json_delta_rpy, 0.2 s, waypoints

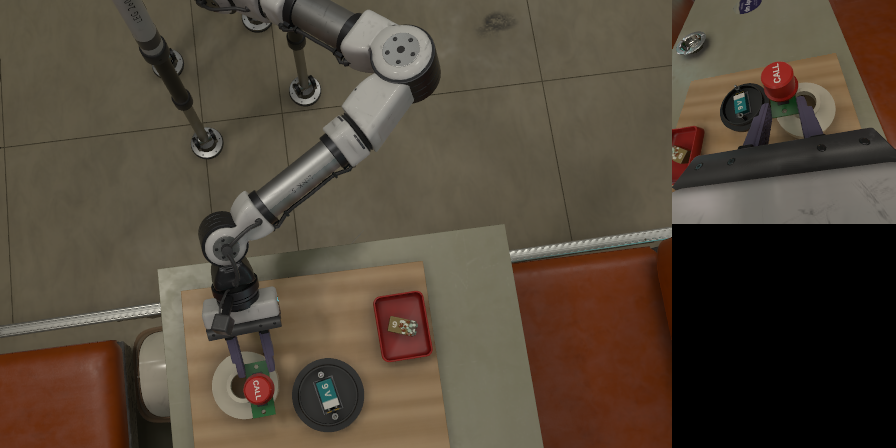R 812 -254 962, 78 -26 -57, -31 -95 0, 35. Camera 861 -134 2121, -15 8 -98, 49 87 0

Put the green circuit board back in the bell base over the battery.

{"arm": {"position": {"x": 32.0, "y": 41.3, "z": -3.6}, "rotation": {"roll": 0.0, "pitch": 0.0, "yaw": 4.6}, "grip": 0.22}}
